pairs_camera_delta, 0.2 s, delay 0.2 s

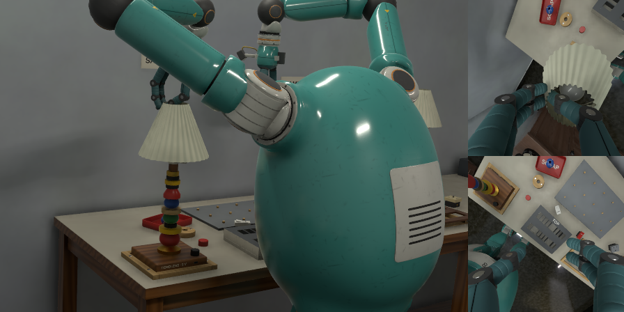R 80 -146 1834, -7 98 20, 23 -18 96, 59, tips 0 -39 146, 12 38 147, -12 38 147. L -165 -124 1641, -36 88 31, 83 46 -32, 0, tips 0 9 145, 12 -6 146, -12 -7 147. Base. Camera 601, 7 -98 -19

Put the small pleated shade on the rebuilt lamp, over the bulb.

R: position x=+0 y=+0 z=+0 grip=+1 thumb thumb_x=+0 thumb_y=-1 thumb_z=+0 index index_x=+0 index_y=+0 index_z=+0 middle middle_x=+0 middle_y=+0 middle_z=+0 | L: position x=+0 y=+2 z=+0 rotation rx=+0.0 ry=+0.0 rz=+0.0 thumb thumb_x=+0 thumb_y=-15 thumb_z=-7 index index_x=+0 index_y=+12 index_z=-6 middle middle_x=+0 middle_y=+12 middle_z=-5 | base forward=+0 left=+0 turn_left=+0.0
